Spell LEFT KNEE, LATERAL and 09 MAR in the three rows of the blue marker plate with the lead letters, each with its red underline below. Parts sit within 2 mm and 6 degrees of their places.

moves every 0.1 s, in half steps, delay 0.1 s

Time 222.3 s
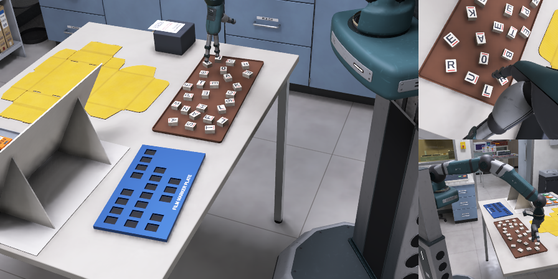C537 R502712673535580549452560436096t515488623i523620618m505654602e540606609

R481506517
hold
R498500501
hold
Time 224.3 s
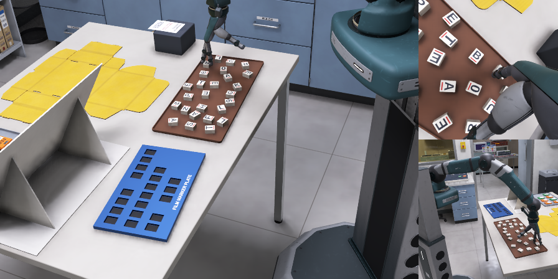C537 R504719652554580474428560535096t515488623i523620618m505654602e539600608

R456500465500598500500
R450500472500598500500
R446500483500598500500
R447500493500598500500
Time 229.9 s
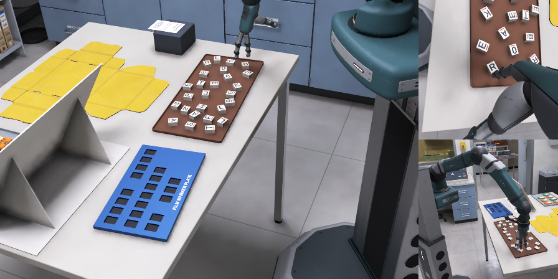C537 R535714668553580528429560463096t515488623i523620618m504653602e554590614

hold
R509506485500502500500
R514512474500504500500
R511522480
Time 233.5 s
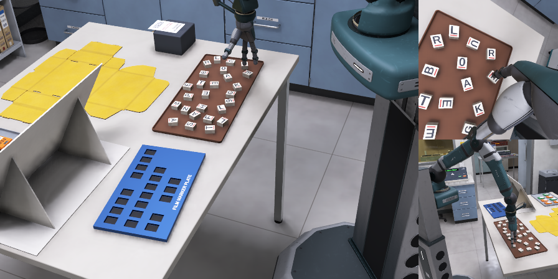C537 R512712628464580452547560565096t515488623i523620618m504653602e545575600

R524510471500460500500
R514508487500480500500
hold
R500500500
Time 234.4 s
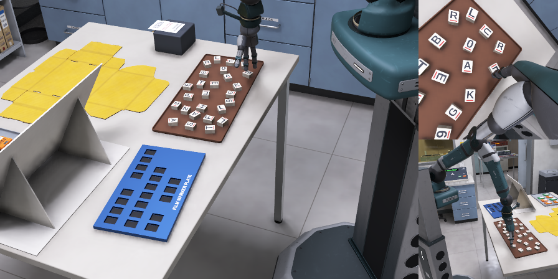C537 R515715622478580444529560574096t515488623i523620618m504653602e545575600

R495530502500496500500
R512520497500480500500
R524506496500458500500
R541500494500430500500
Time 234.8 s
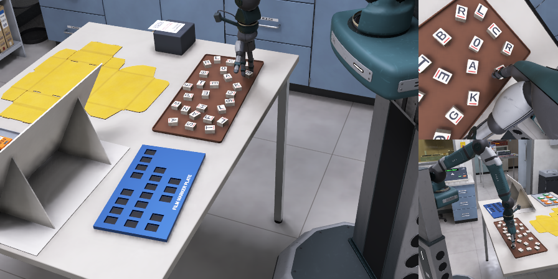C537 R515719623484580442521560577096t515488623i523620618m504653602e543579601

R555500499500408500500
R560500510500396500500
R559500519500394500500
R553500531500394500500
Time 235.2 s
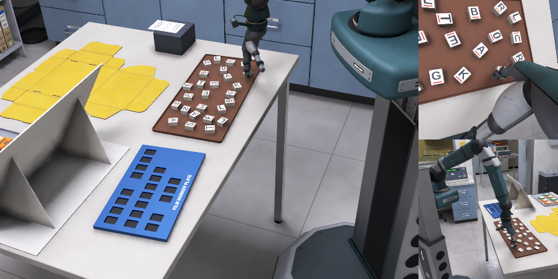C537 R528719624525580445467560573096t515488623i523620618m504653602e547579604

R544500539500394500500
R535500548500394500500
R527500554500392500500
R514500560500394500500
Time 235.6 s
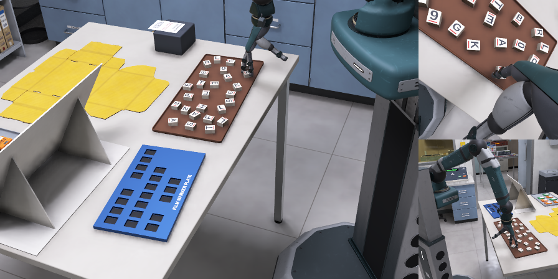C537 R539719634556580480425560528096t515488623i523620618m504653602e551580607

R503500560500394500500
R490500560500394500500
R478498558500392500500
R468500550500394500500
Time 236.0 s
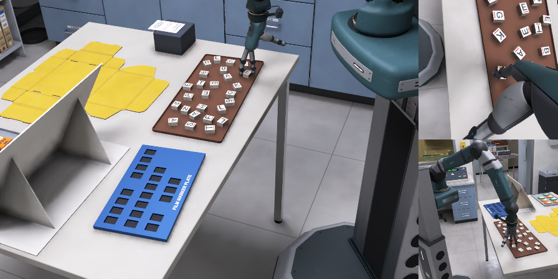C537 R538719649554580526428560465096t515488623i523620618m504653602e552584610

R463496543500402500500
R474480525500438500500
R489464505
R488466483501510502500
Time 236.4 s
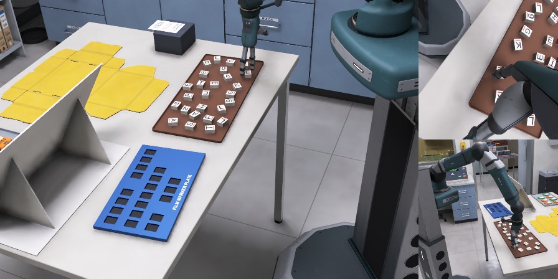C537 R531718657532580551458560432096t515488623i523620618m504653602e550586609

R478478466500528500500
R463488447500542500500
R451494426500554500500
R441496413500562500500
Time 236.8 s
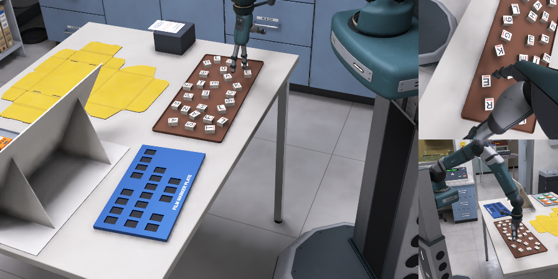C537 R527712650540580545447560441096t515488623i523620618m504653602e547580605

R432498408500564500500
R430502409500560500500
R433506414500554500500
R448510434500540500500
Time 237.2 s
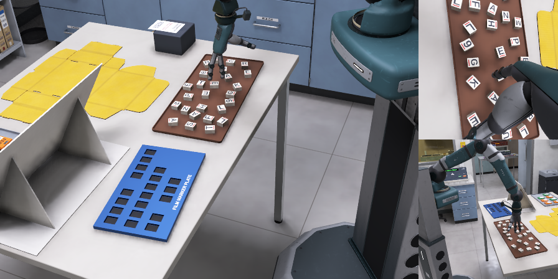C537 R513712630556580522426560471096t515488623i523620618m504653602e538578596

R465512457500526500500
R482506480500514500500
hold
R500500500
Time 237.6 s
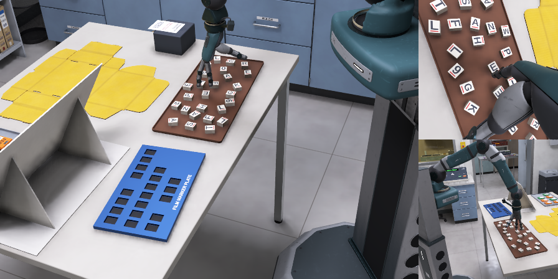C537 R505714619559580509421560488096t515488623i523620618m504653602e533580591

hold
R501502497
R502506486
R505512476
R503522481
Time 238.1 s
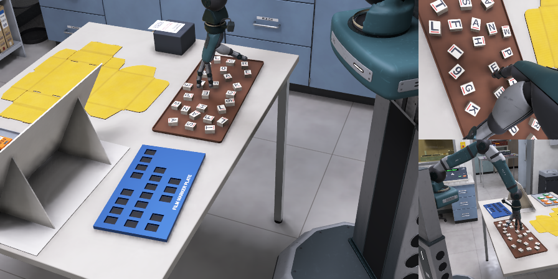C537 R505714618559580509421560488096t515488623i523620618m504653602e532580591

R500530491500502500500
R500522489500518500500
R501508478500538500500
R498500461500564500500
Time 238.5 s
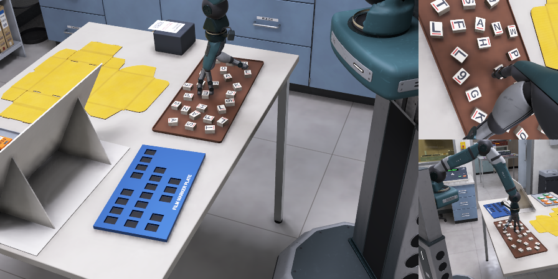C537 R505719614560580506421560492096t515488623i523620618m504653602e530583590

R490498450500586500500
R481500447500596500500
R471500451500598500500
R464500459500598500500
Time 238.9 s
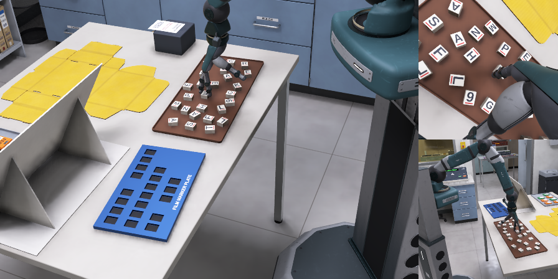C537 R503719603553580472429560537096t515488623i523620618m504653602e529581587

R456500465500596500500
R449500475500598500500
R446500483500598500500
R445500494500598500500
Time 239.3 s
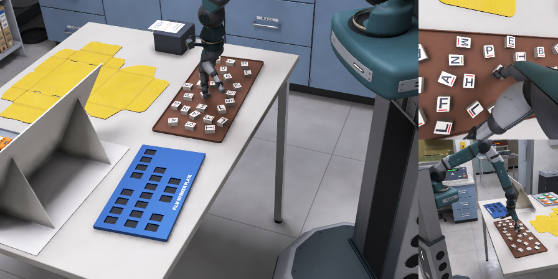C537 R494719595526580446465560572096t515488623i523620618m504653602e526581583

R444500503500596500500
R446500516500596500500
R449500523501598502500
R456500533501598502500
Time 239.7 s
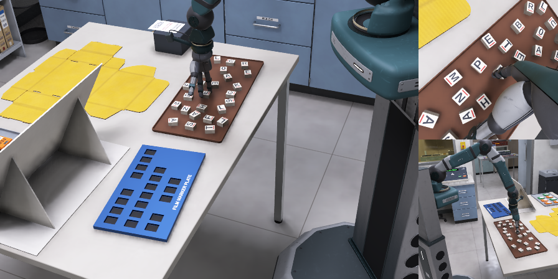C537 R479719595478580444530560574096t515488623i523620618m504653602e523583580

R464496536500590500500
R478478525500556500500
R491464513500524500500
R488466536500520500500
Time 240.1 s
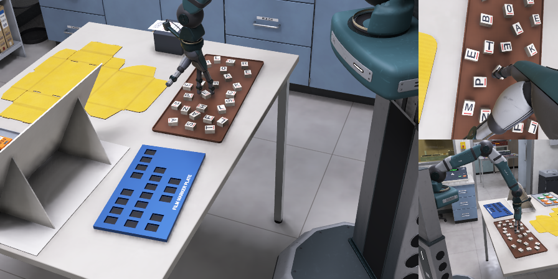C537 R470718602450580466567560544096t515488623i523620618m504653602e522585580

R481480566500530500500
R479496575500536500500
R483506565500532500500
R491506537500518500500
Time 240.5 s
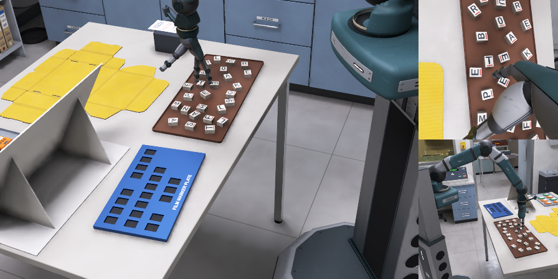C537 R467713612445580476573560532096t515488623i523620618m504653602e524586584

R497502512
hold
R500500500501500502500
hold
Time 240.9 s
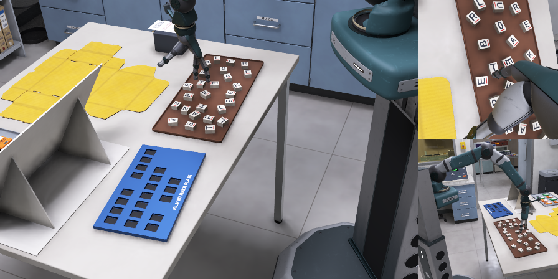C537 R465714619443580482577560523096t515488623i523620618m504653602e524589586

hold
R495506513
R492512526
R496524520
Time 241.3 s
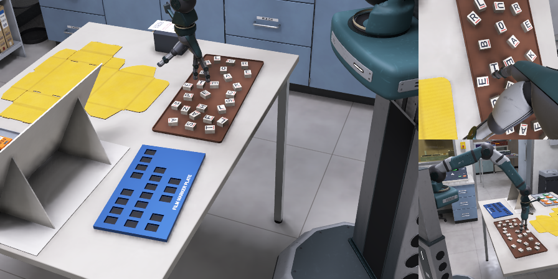C537 R464714620442580482576560524096t515488623i523620618m504653602e524590586

R500530504500498500500
R502520490500486500500
R505508482500470500500
R514500474500448500500
